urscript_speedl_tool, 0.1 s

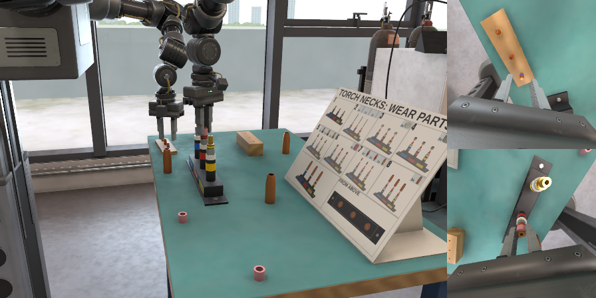R -51 263 981, 0 100 0, -65 0 -76, 19. L -190 355 1222, 1 100 0, 95 -1 -32, 36. Base. Camera 414, 0 31 95, 100 -1 0

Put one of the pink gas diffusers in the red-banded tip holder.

speedl(in_tool([0.000, 0.000, 0.000, 0.00, 0.00, 0.00]), a=5) # right
rq_move(158) # right
speedl(in_tool([0.000, 0.000, 0.000, 0.00, 0.00, 0.00]), a=5) # left
rq_move(171) # left
set_base([0.000, 0.000, 0.00])
